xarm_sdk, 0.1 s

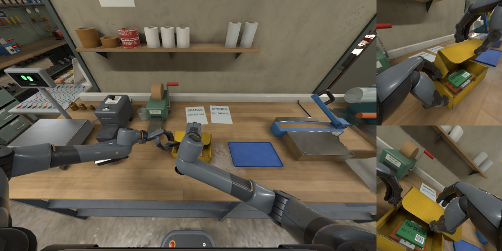R 535 -16 1044, 35 -6 -93, 93 -13 36, 49, tips 16 15 123, 27 80 125, 6 81 124, -16 80 121. L 541 108 965, -16 -56 -81, -87 46 -14, 50, tips 16 -14 123, 27 -80 125, 6 -80 124, -16 -80 121. Base. Head 0 46. Camera 131 0 1535, 70 0 -72, 0 -100 0
right.set_servo_cartesian([535.5, -15.6, 1043.8, 159.1, 0.4, 82.0])
right.set_gripper_position(436)
right.move_thumb(16.5, 14.7, 123.2)
right.move_index(26.6, 80.4, 124.6)
right.move_middle(5.6, 80.5, 124.2)
right.move_ring(-15.6, 80.2, 121.4)
left.set_servo_cartesian([541.3, 107.9, 965.4, -170.0, -34.5, -123.7])
left.set_gripper_position(440)
left.move_thumb(16.4, -13.7, 123.1)
left.move_index(26.5, -79.7, 124.9)
left.move_middle(5.6, -80.0, 124.1)
left.move_ring(-15.6, -80.1, 120.9)
base.move(0.0, 0.0, 0.0)
head.move(0.1, 45.8)

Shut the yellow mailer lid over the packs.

right.set_servo_cartesian([533.7, -15.6, 1033.7, 158.7, 0.5, 82.0])
right.set_gripper_position(469)
right.move_thumb(17.5, 10.7, 123.2)
right.move_index(26.2, 81.2, 124.6)
right.move_middle(5.6, 80.7, 124.1)
right.move_ring(-15.9, 80.0, 121.5)
left.set_servo_cartesian([541.4, 107.8, 965.0, -170.0, -34.4, -123.7])
left.set_gripper_position(446)
left.move_thumb(16.5, -13.6, 123.1)
left.move_index(26.6, -79.6, 124.9)
left.move_ring(-15.9, -79.9, 120.9)
